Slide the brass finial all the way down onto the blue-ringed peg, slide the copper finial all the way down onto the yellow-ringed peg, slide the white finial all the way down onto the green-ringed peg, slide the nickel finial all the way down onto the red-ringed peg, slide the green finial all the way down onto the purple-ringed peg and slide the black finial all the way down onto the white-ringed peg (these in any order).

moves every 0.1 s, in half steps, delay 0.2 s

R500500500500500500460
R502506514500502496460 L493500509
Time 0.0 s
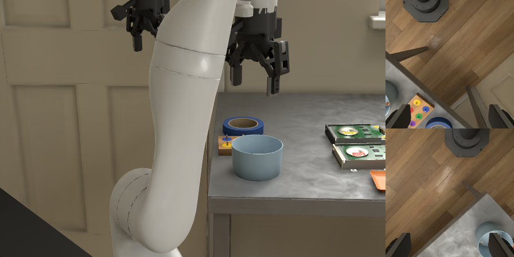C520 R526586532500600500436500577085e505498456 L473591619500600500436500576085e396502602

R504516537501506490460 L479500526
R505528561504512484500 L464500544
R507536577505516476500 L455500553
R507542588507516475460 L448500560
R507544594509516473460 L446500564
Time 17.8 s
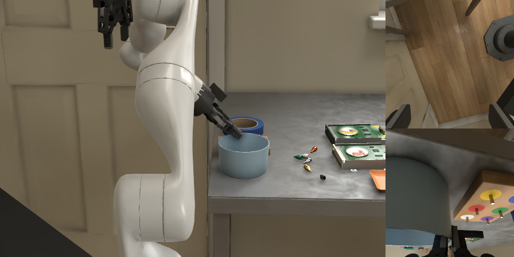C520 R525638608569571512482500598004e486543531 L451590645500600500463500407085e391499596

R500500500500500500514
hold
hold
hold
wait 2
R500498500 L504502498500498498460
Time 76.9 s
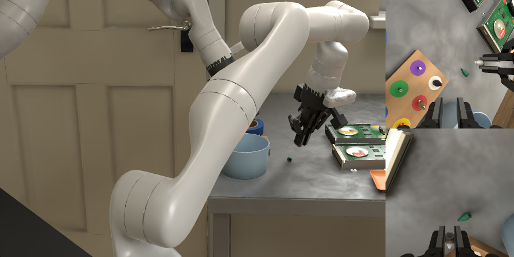C520 R563641606479594527419498442010e533556523 L535630621552580470553442438017e430526619

R458468511529494524500 L518488502469500474500
R458476511530494522500 L516492498469502474500e476566578
R467484508528494520500 L514496498470502478500e482568568
R479490506524496517500 L510500499476502483500e483564558
R488494503515498512500 L504498497484502486500e487544539
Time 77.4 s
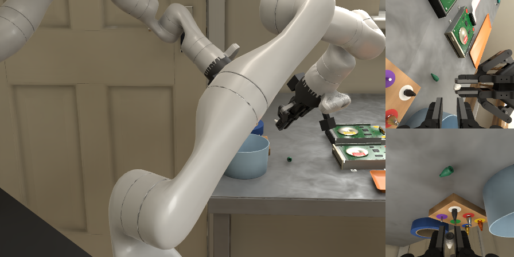C520 R552632609458576549423499436010e540545510 L540627621567555450536417457017e422539640

R494498501505498505500 Le494522517
hold
hold
hold
hold
L507504493
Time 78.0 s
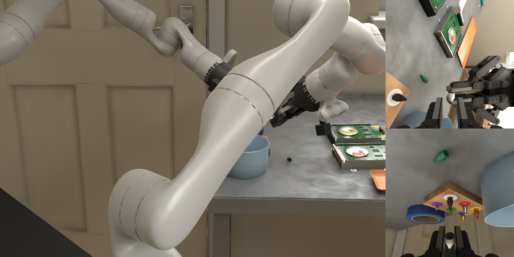C520 R549631609452568555424500435010e545546506 L540626620570545445529411465017e420548649

L512508485
L515510480498500500500
L514510484
L514510486
L511506489
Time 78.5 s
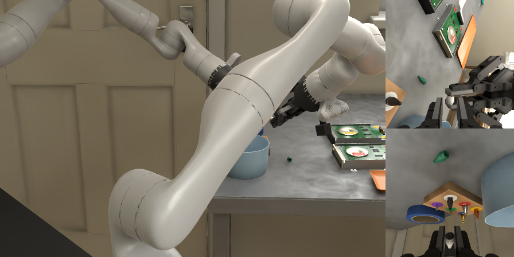C520 R549631609452568555424500435010e545546506 L543628618571544445529411466017e421549649

L506502497
L502502498
hold
hold
L500500500500500500490
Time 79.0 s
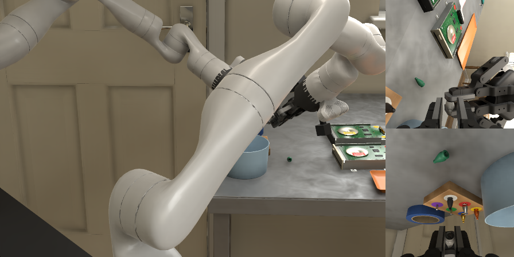C520 R549631609452568555424500435010e545546506 L545629616571544445529411466017e424551648

hold
hold
hold
hold
hold
L500500502500500500497
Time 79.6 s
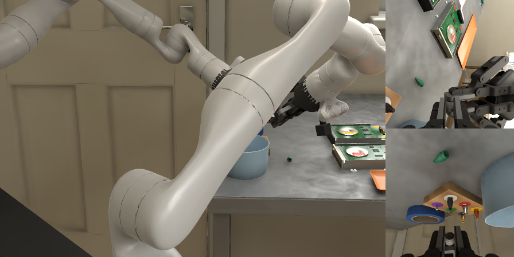C520 R549631609452569555424500435011e545546506 L545629615571544444529411466009e424551648

hold
hold
R500500500500500500510
R500500500500500500505
L500500500
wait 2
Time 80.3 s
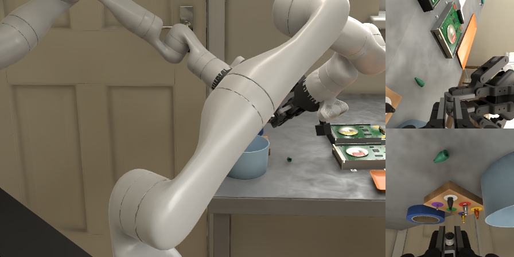C520 R549631610452569555424500435011e545546506 L545629616571544444529411466008e424551648

hold
hold
hold
R502500498
R509494489 L498494504
R517490480500500498500 L493490509502500502500
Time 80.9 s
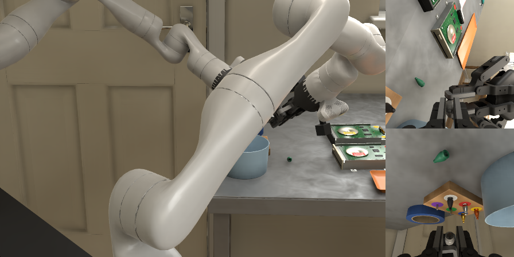C520 R549631610452568555424500435016e545546506 L545629616571544444529411466008e424551648

R521494474494498487500 L486492516513498510500
R519506474487494474500 L484496518526498517500
R515512478484492470500 L482498516530498522500
R519518478484494468500 L482504518531498524500
R512526485482492468500 L479508522531498526500
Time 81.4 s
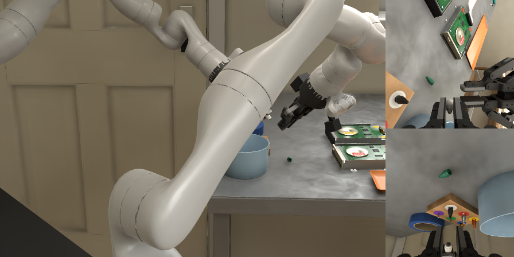C520 R554631604460577550427506432016e542542505 L542628619567557451537418456008e424543642

R505530491482492468500 L481506520529500526500
R498534496482492470500 L481508522531500526500
R500532498480492469500 L480512518531500526500
R498530500480490469500 L484512516531500526500
R498526502479490471500 L482516518529500526500
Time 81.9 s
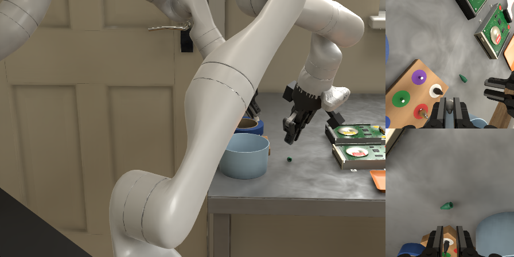C520 R557638600482593533435514426016e530537512 L536630625550582472554444437008e431529623

R500520500481492476500 L484518516529500526500
R498512502486490480500 L486520514529500528500
R500508500492466485500e500506504 L491518507525500525500
R500504500496440485500e536500484 L493518505523500523500
R502502498498430486500e550500474 L496516503520500519500
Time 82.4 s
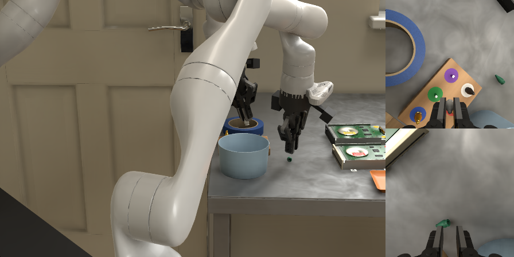C520 R557643600501598518448516416016e517540522 L532634629529595495563477426008e441526605

R498500502499428488500e552504474 L498510500516500516500
R498498502499428490500e552508474 L500508502512500514500
R500500500499430488500e554514474 L500506500509502509500
R500500500499430488500e551518476 L500504500505500505500
R500500500499430490500e549522480 L500502500
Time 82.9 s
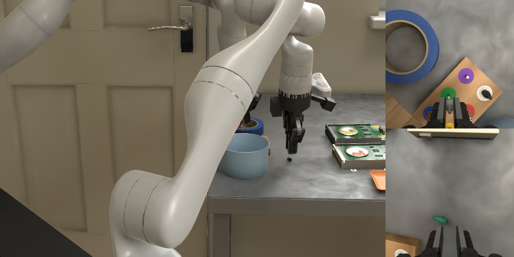C520 R557644600502599517515516403016e529542516 L531637630515598509565497424008e450531595

R502500500499432490500e549526482
R500502500499436488500e546530483
R498500500499438488500e542530485
R500500500499438490500e538534488
R500502500499438490500e535538490
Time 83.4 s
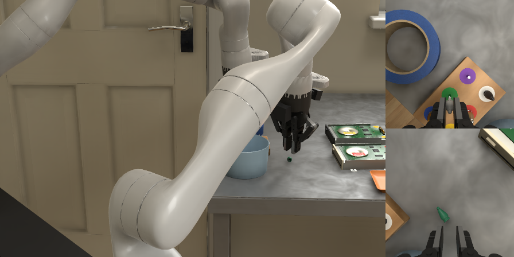C520 R557644600502598517573510433016e543548511 L531637630513598511566500425008e452532593

R500502500499440490500e533538492
R498500500499442490500e529540495
R500502500499454492500e523534497
R500502500498478496500
R500502500500494500500
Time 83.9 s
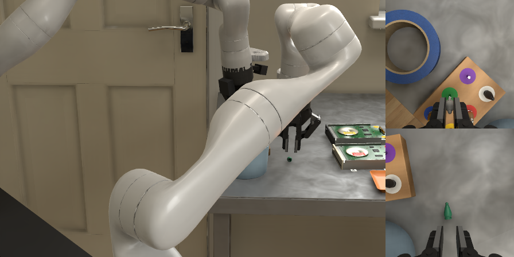C520 R557643600502598517599501484016e552558508 L531637630513598511566499425008e451532593

R498500502
hold
L500504500
L500510500
R500504502 L498516500
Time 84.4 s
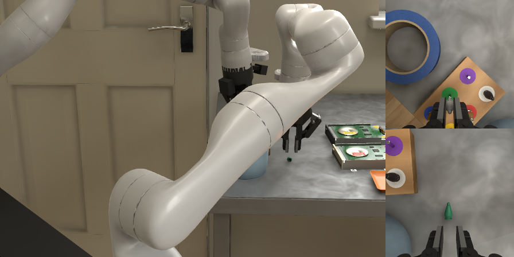C520 R557644600502598518600500491016e554560508 L531637630513598511566499425008e451532593

R498512504 L500516498
R495522505 L502510498
R495526507500498500500 L500506500
R499524506 L500506502
R502520504 L500510500
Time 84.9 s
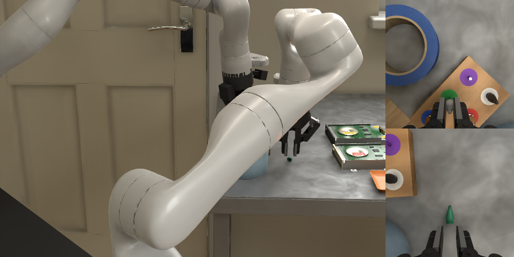C520 R556647601501598517600500491016e554562508 L531641630513599511566499425008e452533593

R502518502 L500512500
R500514502 L500514500
R500506502500500500492 L500514500
L500510500
R500502500 L500506500
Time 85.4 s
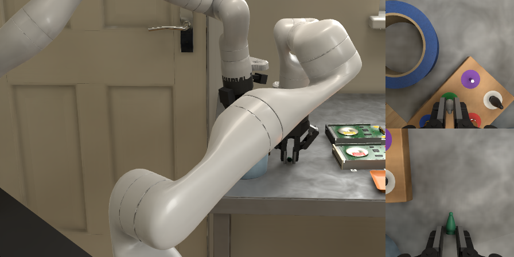C520 R556652602501598517600500491016e554565510 L531644630513598511566500425008e453534594

hold
hold
hold
hold
R500502500500500500496
R500502500500500500504
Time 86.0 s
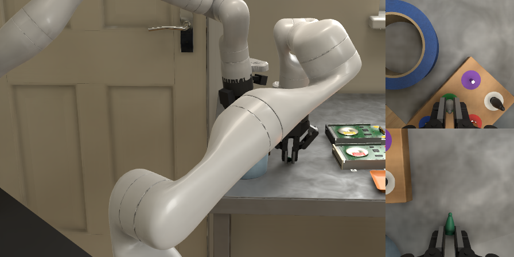C520 R556652602502598518600500491011e554565510 L531644630514598511566499425008e453534594

hold
hold
L498506498500500500509
hold
hold
hold
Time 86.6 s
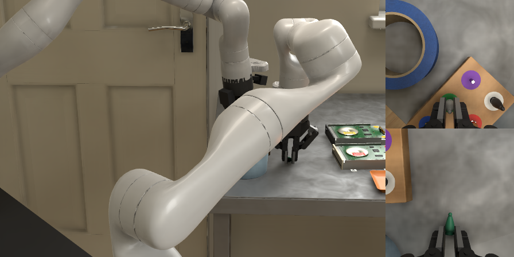C520 R556652602502598518600500491010e554565510 L531644630514598511566499425008e453534594

hold
hold
R500494500 L502488502
R498480496 L502470502
R498468496504494502500 L502460500495500495500
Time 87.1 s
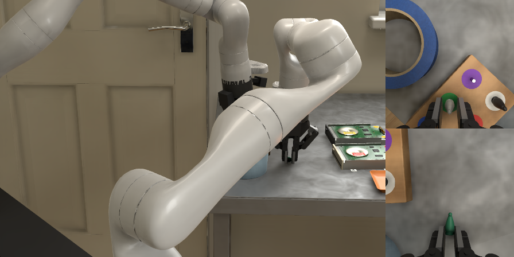C520 R556652602502598518600500491010e554565510 L531645630513598511566499425017e453534594

R500466500509484507500 L502466496484500484500
R500474502515476512500 L502478496475500477500
R496474503519472512500e539518460 L505480495473500475500
R495474505519472512500 L509474491471500472500
R493476505519472512500 L509476491471500472500
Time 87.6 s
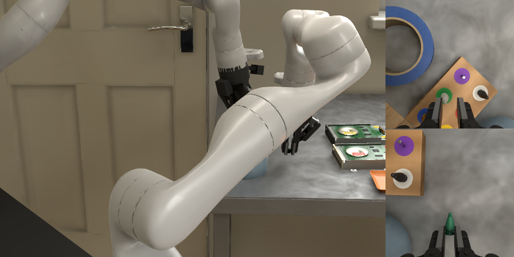C520 R556645602495597523600505503010e557563505 L531638629523597501565485425017e446529600

R495476507521474511500 L511478493471500472500
R495476509521474509500 L514480486469500474500
R491478511521474509500 L514482488469500474500
R490480513523474509500 L514484488469500474500
R492478513525476509500 L514484486469500474500
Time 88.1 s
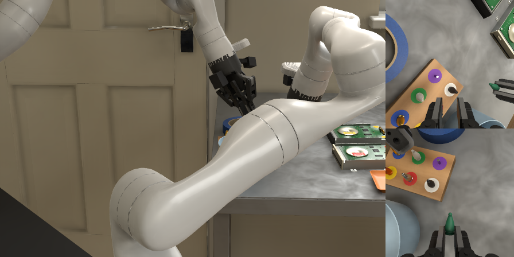C520 R554638604478590537595511530010e566568495 L534631626546585477557451434017e433526617

R488482515525476509500 L516486484469502474500
R486484514525476507500 L514490484469502476500
R488488515526476505500 L514494486469502476500
R493492511524480505500 L512496487471502476500
R495494509520486504500 L507500493476502481500
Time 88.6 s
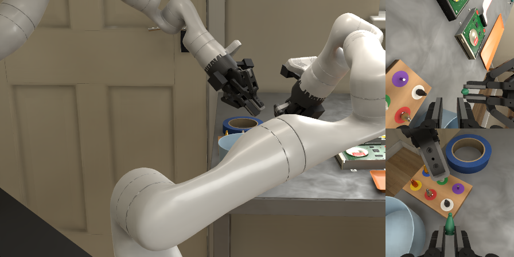C520 R551633607461578549583507555010e572578490 L538627622564563456542424451017e424536636

R493496505514490502500 L505500495483502488500
R498498502
L500500500496500498500
L500500500
hold
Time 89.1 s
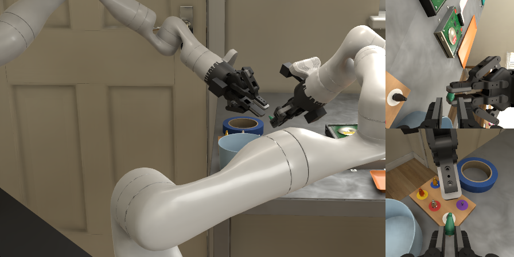C520 R550631609453569555576500565010e575585488 L540626620570545445530411465017e420548649

L505502495
L509506489500502502500
L514508482500504504500
L516510482500504502500
L514510484500504502500
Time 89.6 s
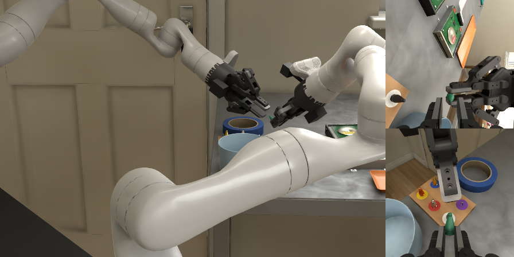C520 R550631609453569555576500565010e575585488 L541627619570544444530411466017e421549649

L511510489
L509504493
L507504495
hold
hold
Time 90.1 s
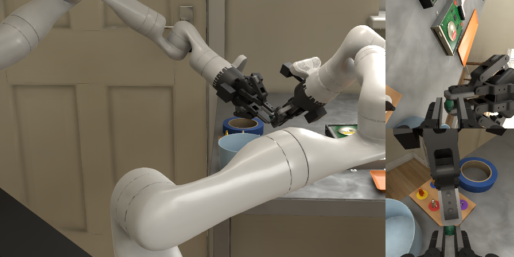C520 R550631609453569555576500565010e574585488 L545629615568545442530411465017e426551647

L500500500500500500490
hold
hold
hold
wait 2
L500500500500500500497
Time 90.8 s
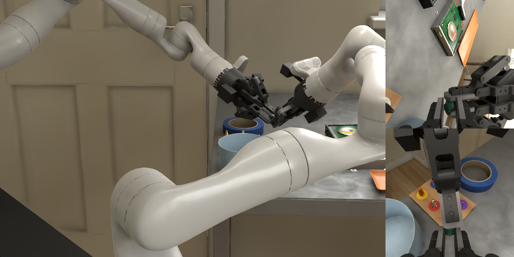C520 R550631609453569555576500565010e575585488 L546629615568546442530411465009e426551647

L500500500500500500497
hold
hold
R500500500502500500510
R500500500502500500505
hold
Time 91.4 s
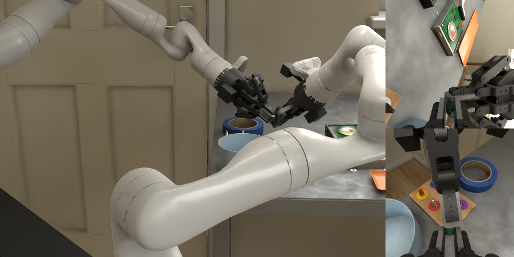C520 R550631609453568555576500565010e575585488 L546629615568545442530411465009e426551647

hold
hold
hold
R502498496 L498498502
R512492485 L495492505
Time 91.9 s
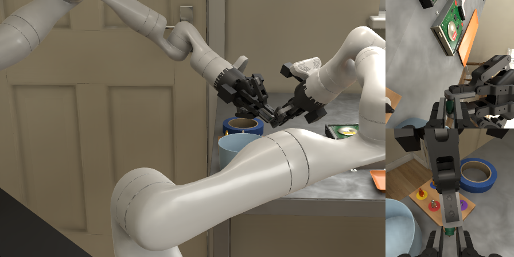C520 R550631609453568556576500565016e575586488 L546629615568546442530411465009e426551647

R526476471e509494479 L493490511506498503500
R538450456e510480469 L492494517519498512500
R538442454e508472469 L494498517528498521500
R530458467 L496500520532498522500
R512484483 L495506524531498524500
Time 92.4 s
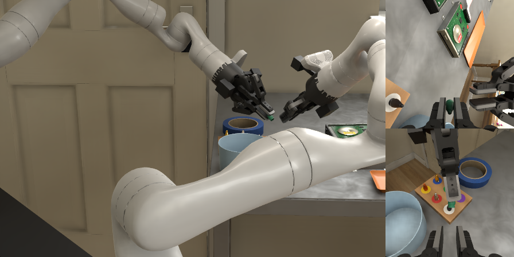C520 R556623602453568556576499565016e577583483 L544628618565555447536417458009e426546643

R503494494 L495510522529498524500
L500508518531498524500
L497512522531498524500
R500502500 L498514520531500524500
L496518518531500526500
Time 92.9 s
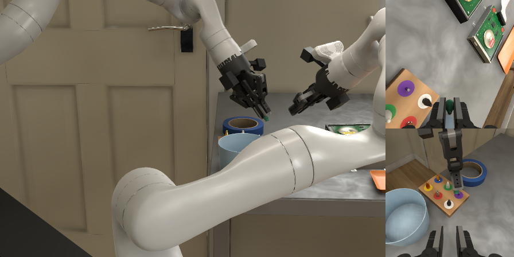C520 R559619599453568556576499565016e578580479 L543630624551580468553441438009e435534625

L499516512531500526500
L499518512531498526500
L499520512529498526500
L499520506529500526500
L500516504527500525500
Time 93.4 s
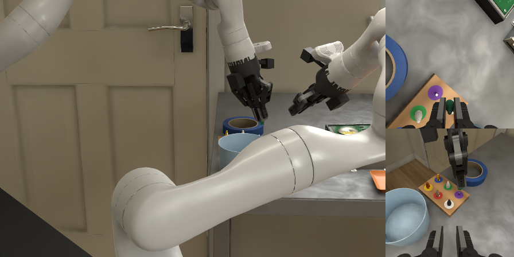C520 R559619599452568556576500565016e578580479 L542634629530595493563474427009e447533607

L500512500522500521500
L498510502514500514500
L498506500507500507500
hold
hold
